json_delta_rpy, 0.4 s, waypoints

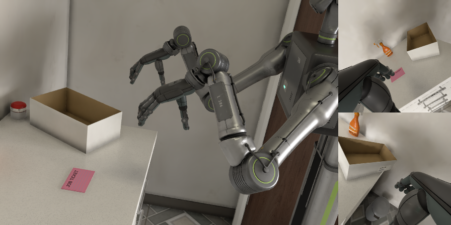R 703 -90 176, 0 0 -100, 100 0 0, 114, tips 18 -13 147, 25 124 148, 5 125 149, -15 125 145, -33 123 122. L 589 395 238, 0 0 -100, -100 0 0, 114, tips 18 13 147, 25 -124 148, 5 -124 149, -15 -125 145, -33 -123 122. Camera 545 1534 783, 3 -91 -41, -99 -9 14

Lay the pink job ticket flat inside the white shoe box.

{"right": {"position": {"x": 0.7, "y": 0.2, "z": -45.0}}, "left": {"position": {"x": -0.3, "y": 0.0, "z": -44.6}}}
